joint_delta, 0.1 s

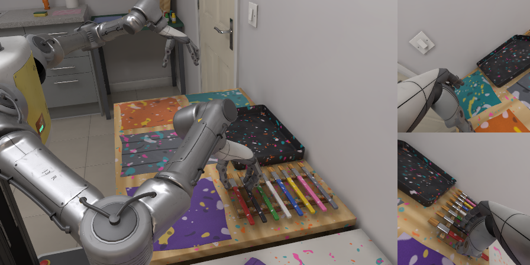R joints 49 61 -41 111 -131 79 -126, 614 -232 859, 0 0 -100, 100 -2 0, 37, tips 14 26 134, 25 79 136, 6 78 135, -11 79 131. L joints 40 76 -22 131 63 -87 57, 578 347 1007, 0 0 -100, -100 0 0, 104, tips 9 10 133, 25 -112 135, 7 -113 135, -11 -113 131. Torso joints 628. Base. Camera 375 -924 1427, 18 85 -49, 97 -22 -4

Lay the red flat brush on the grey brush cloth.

R495504500497499492497492t501503500i500494500m500495500r500495500 B500500500
